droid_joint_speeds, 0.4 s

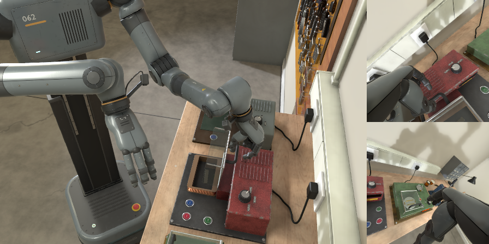R joints 89 35 -72 81 -120 76 -112, 616 56 355, 1 0 -100, 100 -1 1, 96, tips 17 -13 122, 29 106 123, 6 107 125, -18 107 121. L joints 30 16 7 81 -1 -99 46, 608 378 198, -20 -24 -95, -61 -73 31, 14, tips 17 -25 124, 25 -67 125, 6 -44 75, -13 -40 67. Torso joints 864. Camera 1128 -78 1008, -63 31 -71, 46 89 -1

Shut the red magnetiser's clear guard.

[0.00, 0.00, 0.00, 0.00, 0.00, 0.00, 0.00, 0.00, 0.000, 0.000, 0.000, 0.000, 0.000, 0.000, 0.000, 0.000, 0.000, 0.000, 0.000, 0.000, -0.07, -0.04, -0.02, -0.01, -0.03, 0.08, 0.03, 0.88, -0.001, -0.005, 0.000, 0.000, 0.006, 0.000, 0.000, -0.001, 0.003, 0.001, 0.002, 0.003, 0.000]
